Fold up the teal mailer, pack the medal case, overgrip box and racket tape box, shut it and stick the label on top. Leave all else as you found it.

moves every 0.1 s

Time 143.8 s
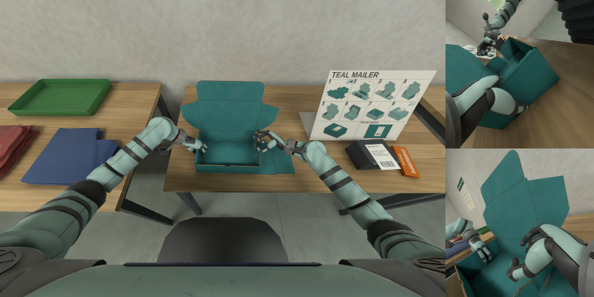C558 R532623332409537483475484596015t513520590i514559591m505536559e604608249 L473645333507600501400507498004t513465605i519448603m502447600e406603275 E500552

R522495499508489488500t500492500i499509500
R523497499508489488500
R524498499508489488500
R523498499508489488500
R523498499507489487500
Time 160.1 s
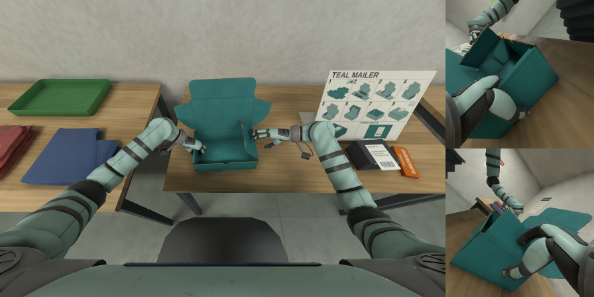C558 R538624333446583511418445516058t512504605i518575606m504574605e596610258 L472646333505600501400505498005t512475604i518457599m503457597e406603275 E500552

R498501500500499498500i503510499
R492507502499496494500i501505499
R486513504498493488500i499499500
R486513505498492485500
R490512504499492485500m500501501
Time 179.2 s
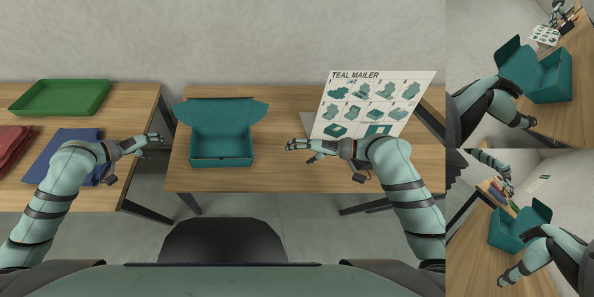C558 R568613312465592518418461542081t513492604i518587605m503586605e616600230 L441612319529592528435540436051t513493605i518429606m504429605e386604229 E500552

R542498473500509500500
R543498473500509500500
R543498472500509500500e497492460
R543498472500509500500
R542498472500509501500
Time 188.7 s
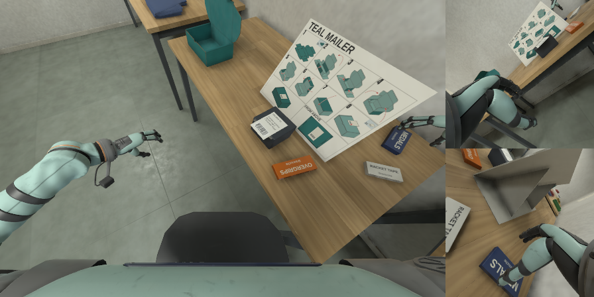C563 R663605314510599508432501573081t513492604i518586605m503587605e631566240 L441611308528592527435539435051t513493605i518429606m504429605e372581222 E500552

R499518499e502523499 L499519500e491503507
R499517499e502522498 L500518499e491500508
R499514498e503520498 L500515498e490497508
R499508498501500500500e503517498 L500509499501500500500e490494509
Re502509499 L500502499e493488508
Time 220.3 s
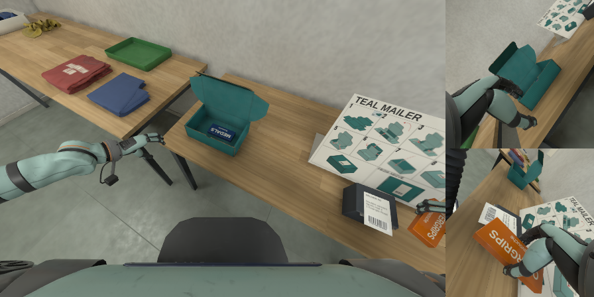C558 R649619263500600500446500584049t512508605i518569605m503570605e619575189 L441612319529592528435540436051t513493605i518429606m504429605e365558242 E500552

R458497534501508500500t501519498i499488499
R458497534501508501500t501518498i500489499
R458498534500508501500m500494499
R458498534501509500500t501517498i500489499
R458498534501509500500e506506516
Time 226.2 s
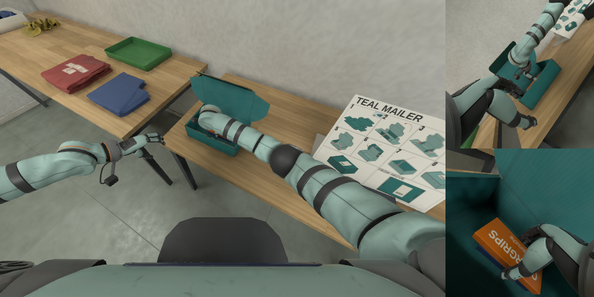C558 R498641364500600500548500587064t513500605i518577606m504577605e544590294 L441612318529591528435540436051t513493605i518429606m504429605e366558241 E500552

Rt500499500
R501496499
R501485499
R501474498e504494505
R500468497503500498500e504495505
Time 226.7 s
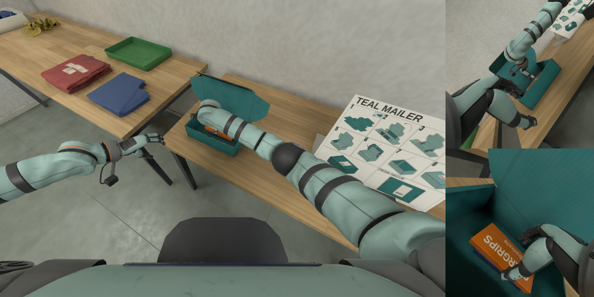C558 R498634364500600501548499588066t513500605i518579606m504579605e545589295 L441612318529591528435540436051t513493605i518429606m504429605e366558241 E500552

R499466495507500496500e502498502
R498470493510500494500
R497474492512500493500
R497477492513500493500
R497480492512500493500
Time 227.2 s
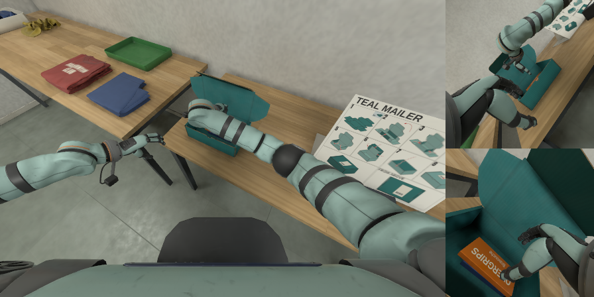C558 R496619362511597522547476585066t513500605i518579606m504579605e546590295 L441612318529591528435540436051t513493605i518429606m504429605e366558241 E500552

R499488495508501496500
R501495498
R501498499500500499500
R501499499
R503499497500499500500t500497500i500503500m500503500
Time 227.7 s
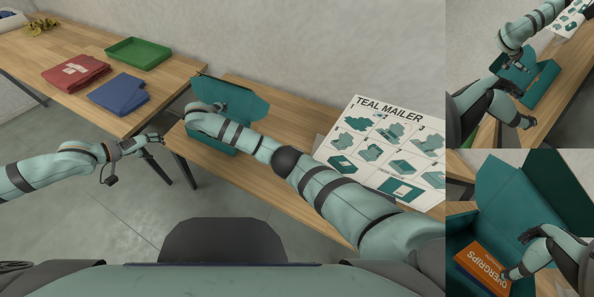C558 R496617361514596526546471584066t513500605i518579606m504579605e545591294 L441612318529591528435540436051t513493605i518429606m504429605e366558241 E500552

R515498490501492500500t500496500i500504500m500504500
R528496482501485500500e551512498
R534496477501482500500e561508496
R534497477502481499500e561502494
R534497477502481499500e561495492
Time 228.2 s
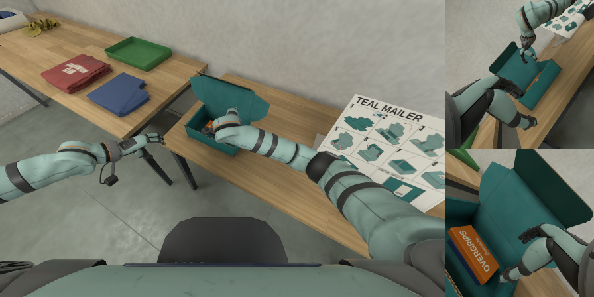C558 R511616351506594532520467592074t513496605i518583605m504583605e570595291 L441612318529591528435540436051t513493605i518429606m504429605e365558241 E500552

R533497477501482499500e561489490
R533496477501482500500
R534496477501481500500
R534496477501481500500
R534496478501481500500
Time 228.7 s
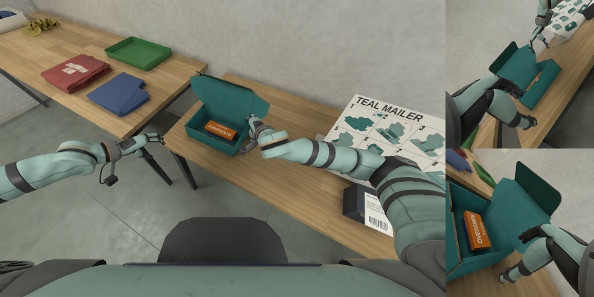C558 R528614339495593536486464592074t513496605i518583605m504583605e603585282 L441612318529591528435540436051t513493605i518429606m504429605e365558241 E500552

R534497478501481501500
R534496477501481501500e547458466
R533496477501481501500e540455465
R533496478501481501500
R533496478501481501500
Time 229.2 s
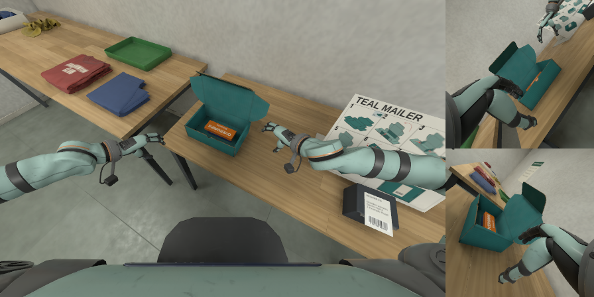C558 R545613327481592534456461581074t513496605i518583605m504583605e627564263 L441612318529591528435540436051t513493605i518429606m504429605e365558241 E500552

R533496478501481501500
R533496478501481501500
R532496480501482501500
R520498487500488501500
R507499495
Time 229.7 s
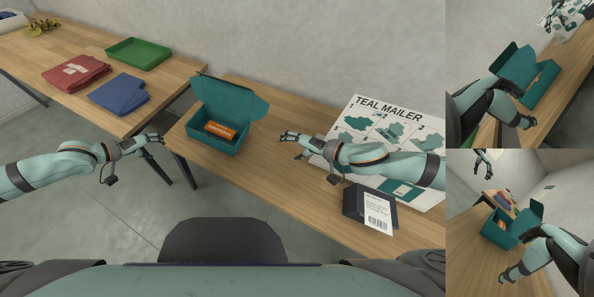C558 R559612318471591529436459565074t513496605i518583605m504583605e633547247 L441612319529592528435540436051t513493605i518429606m504429605e365558242 E500552

hold
hold
hold
hold
B499498501
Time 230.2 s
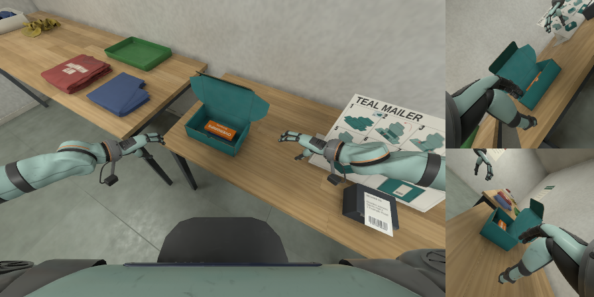C558 R559612318471591529436459565074t513496605i518583605m504583605e633546247 L441612318529592528435540436051t513493605i518429606m504429605e365558242 E500552

B496494502
B491488504
B486482507
B481475509
B477469510
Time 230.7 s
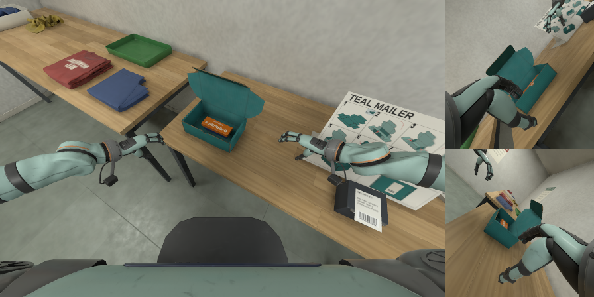C558 R559612318471591529436460565074t513496605i518583605m504583605e633546246 L441612318529591528435540436051t513493605i518429606m504429605e364558242 E500552

B473464512
B470460514
B467455516
B464451517
B462448518
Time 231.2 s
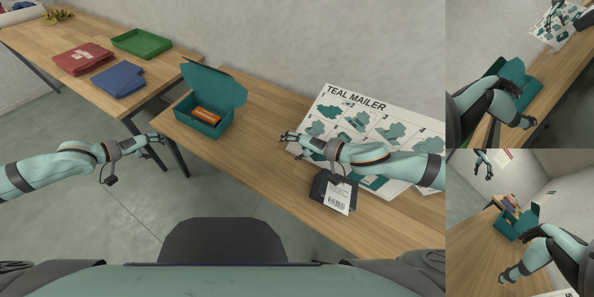C558 R559612318471591529436459565074t513496605i518583605m504583605e631546247 L441612318529591528435540436051t513493605i518429606m504429605e363558244 E500552

B461446518
B459444519
B458444520
B459444520
B459444519
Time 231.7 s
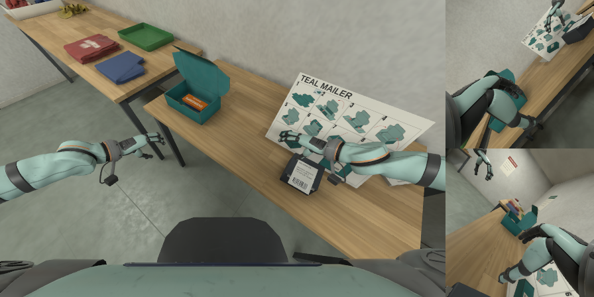C558 R559612318471591529436459565074t513496605i518583605m504583605e631546248 L441612319529591528435540436051t513493605i518429606m504429605e362558245 E500552

B460446518
B462448518
B464451517
B466455516
B470459514
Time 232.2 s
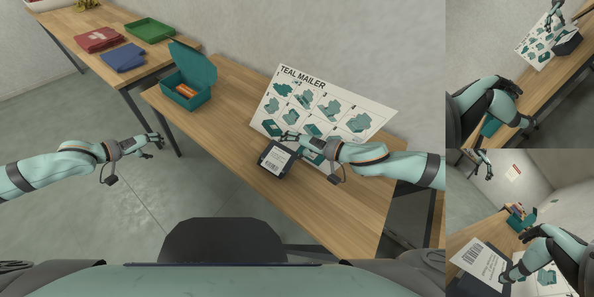C558 R559612319471591529436459565074t513496605i518583605m504583605e631546248 L441612319529592528435540436051t513493605i518429606m504429605e362558245 E500552

B473464513
B477469511
B481475509
B486481507
B490487504
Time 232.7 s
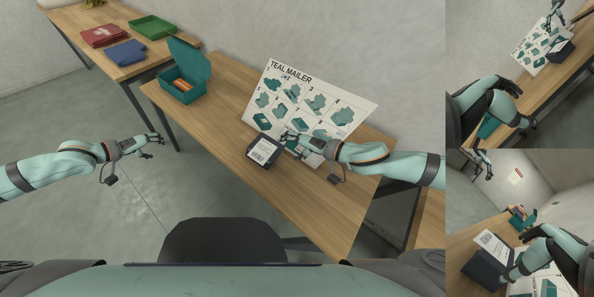C558 R558612319471591529436459565074t513496605i518583605m504583605e632546248 L441612319528592528435540436051t513493605i518429606m504429605e363558243 E500552

B495493502
hold
hold
hold
hold
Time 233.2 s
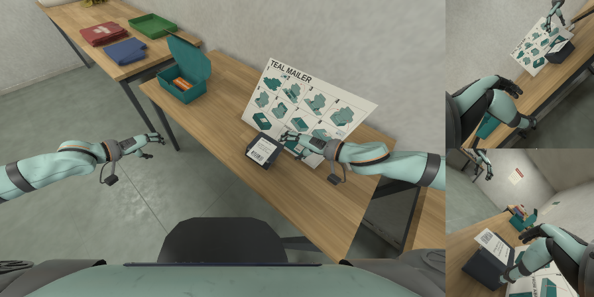C558 R559612318471591529436459565074t513496605i518583605m504583605e634546246 L441612318529592528435540436051t513493605i518429606m504429605e365558241 E500552

hold
hold
hold
hold
R503499498500501500500
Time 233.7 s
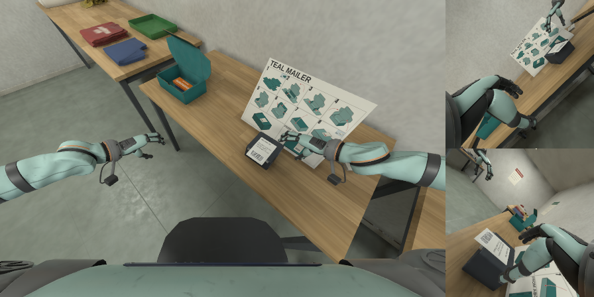C558 R559612318471591529436459565074t513496605i518583605m504583605e633546247 L441612318529592528435540436051t513493605i518429606m504429605e365558241 E500552

R519501493498505501500
R536503487495509502500
R543504484495511502500
R543504485495512502500
R544504485495512502500
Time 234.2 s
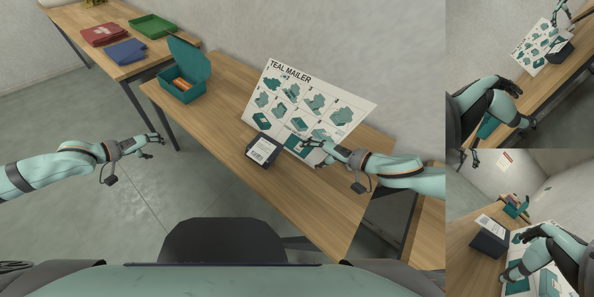C558 R579614312473593526450463579074t513496605i518583605m504583605e635543232 L441612319529591528435540436051t513493605i518429606m504429605e365558242 E500552

R545504485494512502500
R547505486494513502500
R548505489495513502500
R548504495496511501500
R549504501496509501500
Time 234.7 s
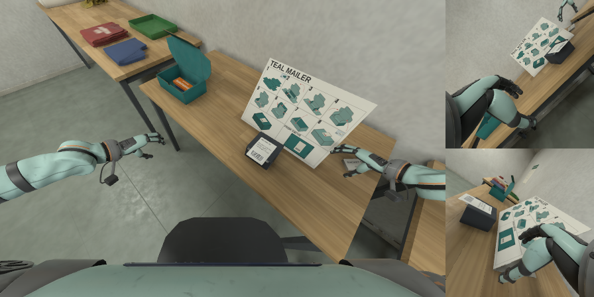C558 R605617307474594522470470591074t513496605i518583605m504583605e634539220 L441612319529591528435540436051t513493605i518429606m504429605e365558242 E500552

R548504508497508502500
R547505513498507502500
R547504516498506501500e502508515
R546504517498506501500
R545505516498506501500
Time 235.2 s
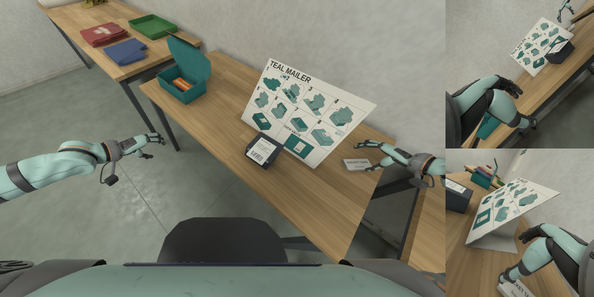C558 R631621314473594521482474595074t513496605i518583605m504583605e634542226 L441612319529592528435540436051t513493605i518429606m504429605e365558242 E500552

R544506516497506500500
R537513514493506500500
R526523510489505500500
R514528507485505499500
R505530504484504498500
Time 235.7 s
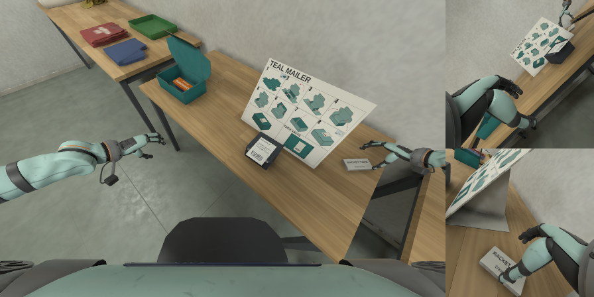C558 R646632320473596505491493599074t513496605i518583605m504583605e634553238 L441612319529592528435540436051t513493605i518429606m504429605e365558242 E500552

R500520502488503498500
R498507500
hold
hold
hold
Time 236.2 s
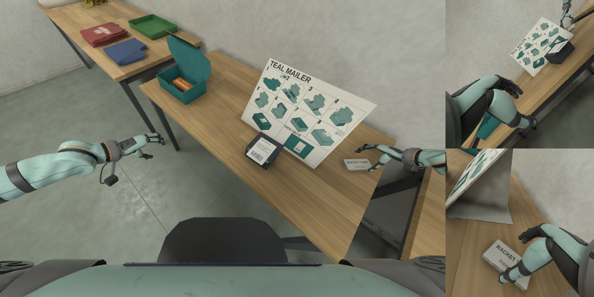C558 R646636320474597498493500600074t513496605i518583605m504583605e634555243 L441612319529592528435540436051t513493605i518429606m504429605e365558242 E500552

hold
hold
R498499500
hold
hold
R504507499500502500500
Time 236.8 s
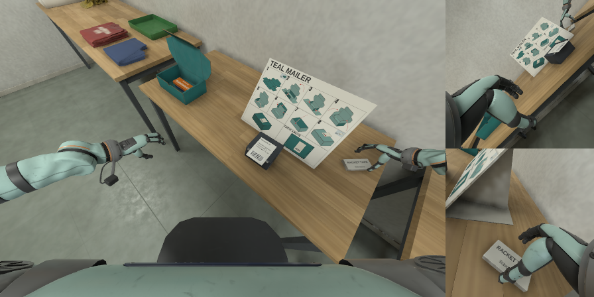C558 R646637320474597498493500600074t513496605i518583605m504583605e634555243 L441612319529592528435540436051t513493605i518429606m504429605e365558242 E500552

R508515499500504500500
R506518499
R502517499
R500511499
R499504499
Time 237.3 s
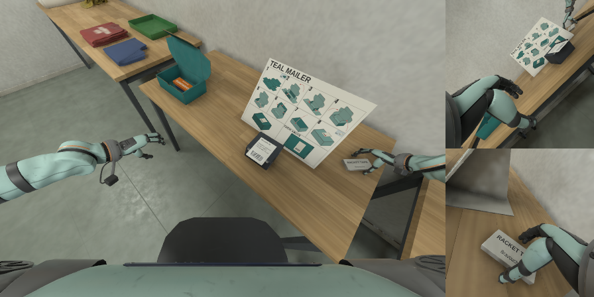C558 R648645320474597499497500600074t513496605i518583605m504583605e632563245 L441612319529592528435540436051t513493605i518429606m504429605e365558241 E500552

R499501499
hold
hold
Rt500502500i500498500m500497500
Rt500508500i500492500m500492500
Rt500511500i500489500m500488500
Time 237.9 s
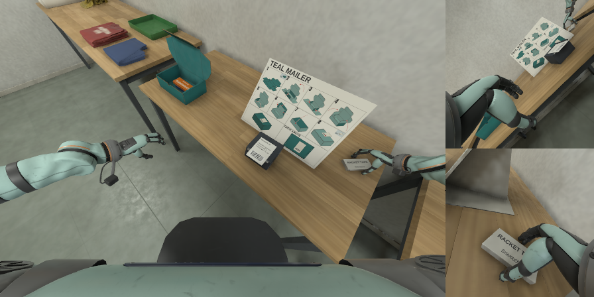C558 R648646320474597499497500600065t513501605i517578606m504578605e632564245 L441612319529592528435540436051t513493605i518429606m504429605e365558242 E500552

Rt500511500i500489500m500488500
Rt500510500i500490500m500490500
Ri500496500m500498500
Rt501519498i500489499m500494499
Rt502531493i500482497m500491498
R499494499501500500500t502532491i500479495m500489497
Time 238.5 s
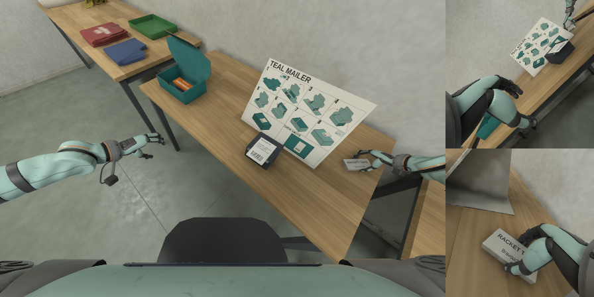C558 R648646320474597499497500600044t513512605i518568606m504569605e632564245 L441612319529592528435540436051t513493605i518429606m504429605e365558242 E500552

R499476499503496499500i499478495m500486497
R499459498506493498500t502526493i499481496m500487497
R499453497511492499500t502522495i499484497m500490498
R498456496514492500500t501518497i500488498m500493499
R491461495515492500500t501513498i500491499m500494499
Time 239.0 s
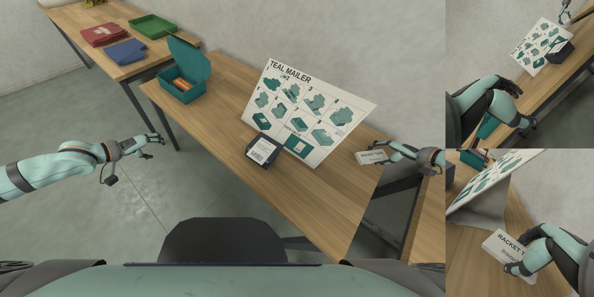C558 R647626320476596513484483597044t513511604i517567605m504568605e635552238 L441612319529592528435540436051t513493605i518429606m504429605e365558242 E500552

R482468492515492500500t501510499i500493500m500495500
R469477488511492500500t501509500i500495500m500496500
R457486484506491499500t500509499e498476484
R452492483502491498500t500513499i500493499m500495499e497478486
R451494483501491498500t501516498i500491499m500494499
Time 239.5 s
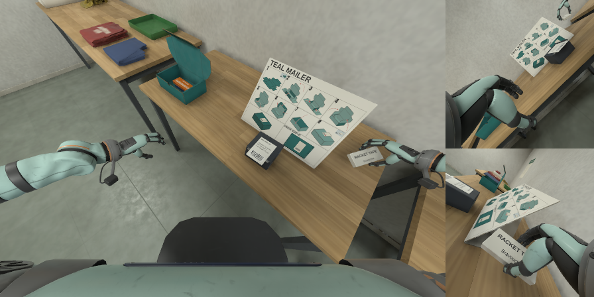C558 R627617313477595522469471590045t513510605i517567605m503568606e634539228 L441612319529592528435540436051t513493605i518429606m504429605e365558242 E500552

R451494482501492498500t501518497i500490498m500493498
R452495482501492498500
R453495486502491499500
R453494491502492499500t501517498i500490499m500494499
R455495497503492499500
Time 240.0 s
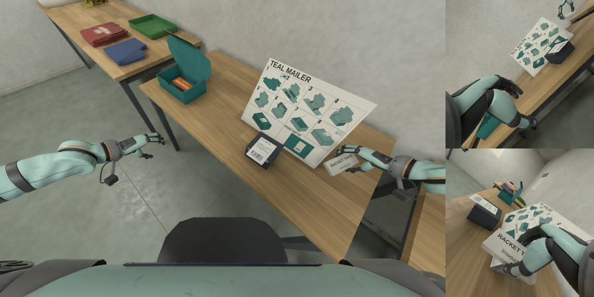C558 R601615307478595522454470584045t513510604i518567605m503567605e633535223 L441612319529592528435540436051t513493605i518429606m504429605e365558242 E500552

R457495503503492500500
R459495508503493500500
R461495510504494500500t500516498i500491499
R461495511504494501500
R460495511504493501500
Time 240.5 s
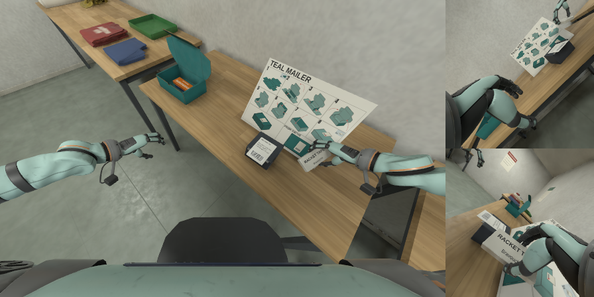C558 R579614312475593525444465575045t513510605i518567605m503567605e634539231 L441612319529592528435540436051t513493605i518429606m504429605e365558242 E500552

R460495512504493500500
R460495512504493500500
R461495512504493500500t501515498
R463496511504494500500
R477496506503496501500i499491499
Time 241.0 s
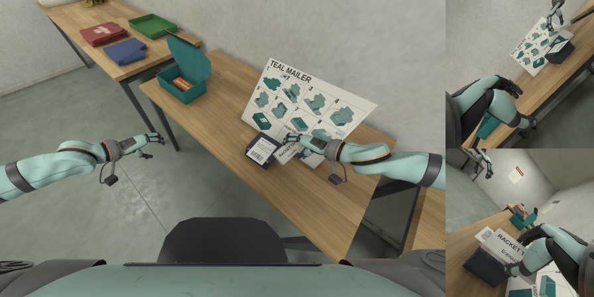C558 R558612318472592528436460565045t513510605i518567605m503567605e633546246 L441612318529592528435540436051t513493605i518429606m504429605e365558241 E500552

R493497501
hold
hold
R500499499
hold
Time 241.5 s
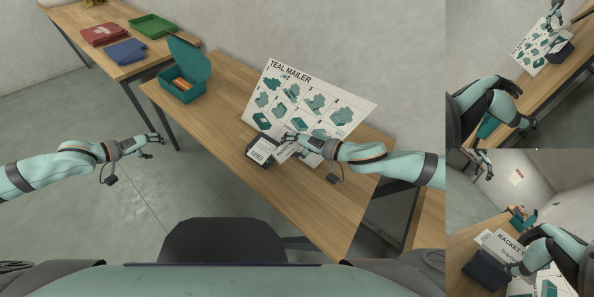C558 R558612319471591529435459564045t513510605i517567605m503567605e633547248 L441612318529592528435540436051t513493605i518429606m504429605e365558242 E500552

B500501499
B502504497
B504509495
B506515492
B509520489
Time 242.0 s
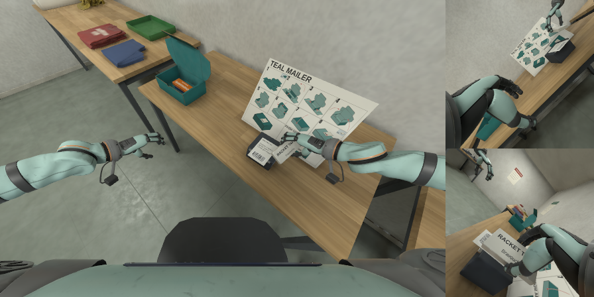C558 R557612319471591529436459564045t513510605i517567605m503567605e633547248 L441612319528592528435540436051t513493605i518429606m504429605e365558241 E500552

B511524487
B513528484
B515533481
B516538479
B518542477
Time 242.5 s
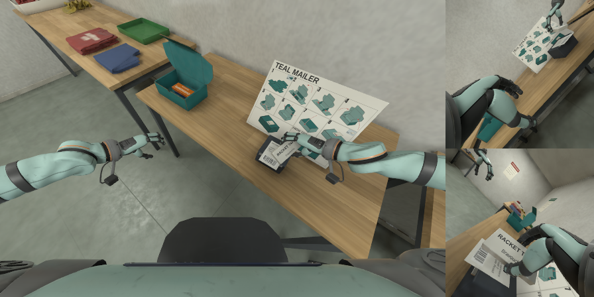C558 R558612319471591529436459564045t513510605i517567605m503567605e634547248 L441612319528592528435540436051t513493605i518429606m504429605e366558240 E500552

B521545474
B523548472
B524552471
B525555469
B526557467
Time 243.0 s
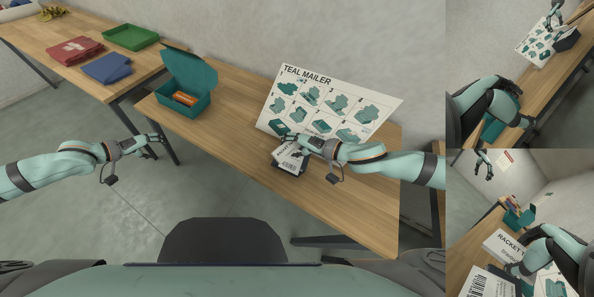C558 R558612319471591529435459565045t513510605i517567605m503567605e636547248 L441612319529592528435540436051t513493605i518429606m504429605e368558239 E500552

B528560466
B529561466
B529563464
B530565463
B531566463
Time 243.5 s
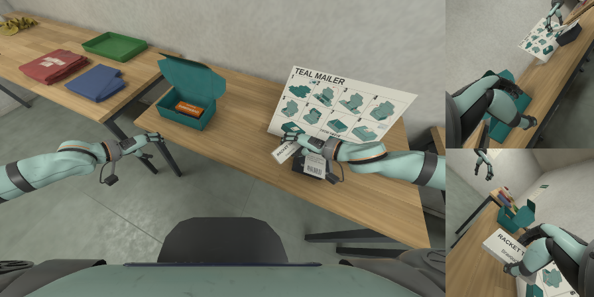C558 R558612319471591529435459564045t513510605i517567605m503567605e636547248 L441612319529592528435540436051t513493605i518429606m504429605e368558238 E500552

B531566463
B531566462
B531566462
B531565463
B530564463
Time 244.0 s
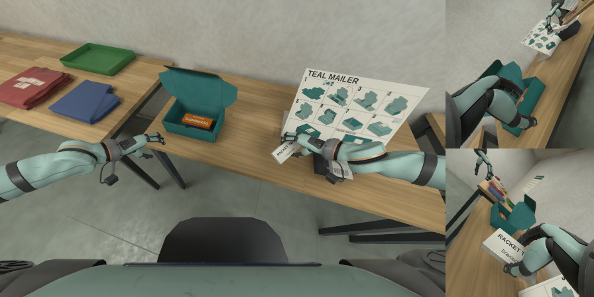C558 R558612319471591529435459564045t513510605i517567605m503567605e637547248 L441612319529592528435540436051t513493605i518429606m504429605e369558238 E500552

B529564464
B529562465
B528559466
B527557468
B525555469
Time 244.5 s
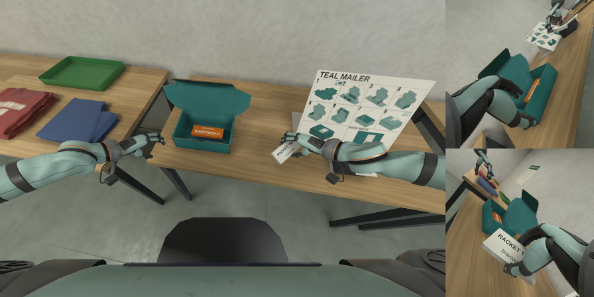C558 R558612319471591529435459565045t513510605i517567605m503567605e636547248 L441612319529592528435540436051t513493605i518429606m504429605e368558239 E500552

B524552471
B522548473
B520545474
Rt499515498 B519541476
B517537479
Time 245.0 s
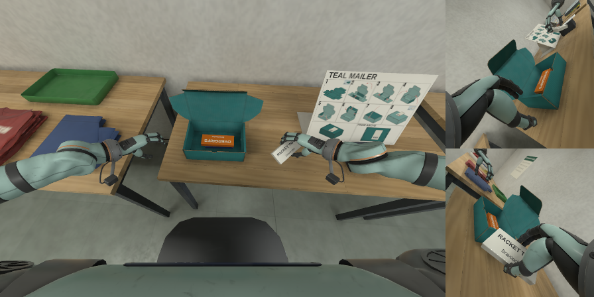C558 R558612319471591529435459565045t512510605i517567605m503567605e636547248 L441612318529591528435540436051t513493605i518429606m504429605e368558240 E500552

B515533482
B513529484
B510524486
B508519489
B506514492
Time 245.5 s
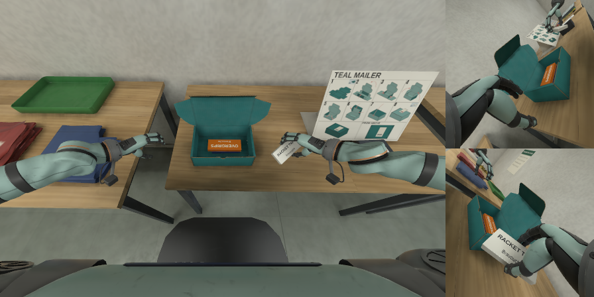C558 R558612319471591529435459565045t512510604i517567605m503568605e635547247 L441612318529591528435540436051t513493605i518429606m504429605e367558240 E500552

B504509495
B502505498
Rt501515498
hold
hold
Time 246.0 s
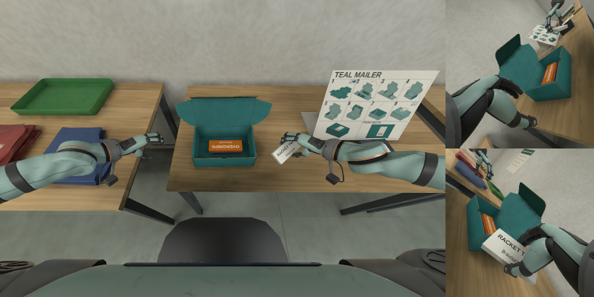C558 R558612319471591529435459564045t512510604i517567605m503567605e633547247 L441612318529592528435540436051t513493605i518429606m504429605e365558241 E500552

hold
hold
R478501507498507502500
R457503514496513503500
R450503516495515503500
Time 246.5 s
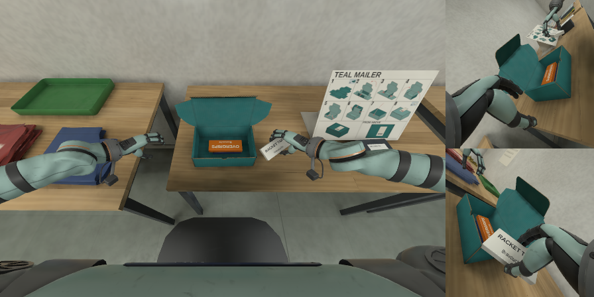C558 R546613323472592529445460574045t512510604i517567605m503567605e631555255 L441612319529592528435540436051t513493605i518429606m504429605e365558242 E500552

R449502515494516504500
R449502515494516504500
R450502515495516503500e458547541
R450502515496516503500e451544538
R450503515495516504500t502515498m501493498e445541534
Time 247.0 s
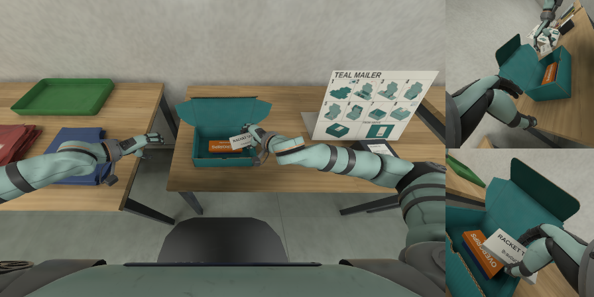C558 R519616332474593527472466590045t512510604i517567605m503567605e612581276 L441612318529592528435540436051t513493605i518429606m504429605e365558241 E500552

R454505515493515504500e444533529
R460506515491514503500
R473508513488512502500
R486510511485509501500
R495511509484507501500t501517498
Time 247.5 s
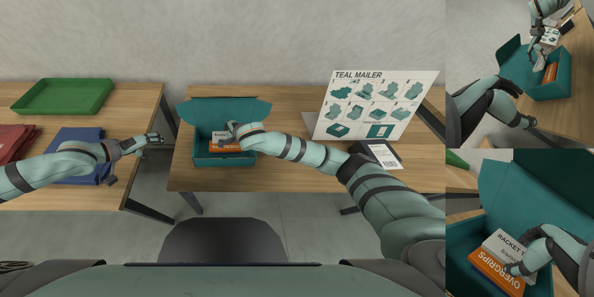C558 R504622339475596510494488599045t513510605i517567605m504567605e588592288 L441612318529592528435540436051t513493605i518429606m504429605e366558241 E500552

R499513507484505501500i500490499
R501518504490503501500
R501523501497501500500t500516498
R501522499
R501517499e499504497
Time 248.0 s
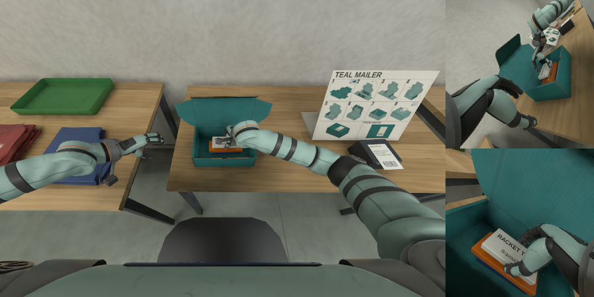C558 R504633341474597499498500600045t513510605i517567605m504567605e584594288 L441612318529592528435540436051t513493605i518429606m504429605e365558241 E500552

R501512499
R501507499
hold
R501500499
hold
